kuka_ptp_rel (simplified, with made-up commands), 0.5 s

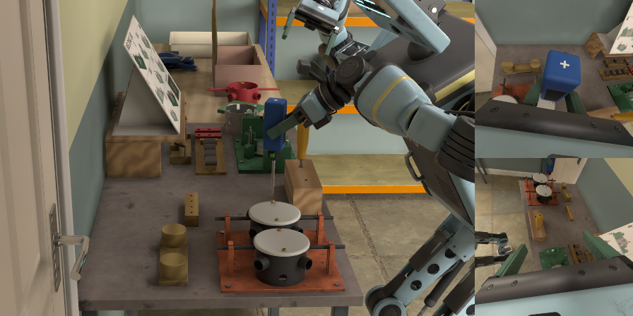R joints 65 80 23 134 -55 86 -24, 324 -281 1171, 45 62 -64, 89 -24 40, 110. L joints 139 56 -86 129 -110 64 54, 520 147 1090, 70 -37 -61, -47 -88 -1, 42. Torso joints 364. Camera 950 1637 1630, -21 -91 -37, -98 22 2

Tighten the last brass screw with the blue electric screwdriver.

L: PTP_REL {A1 -1.16, A2 -2.29, A3 0.23, A4 -0.38, A5 -0.25, A6 -1.52, A7 -1.25}
L: GRIP(31.1)
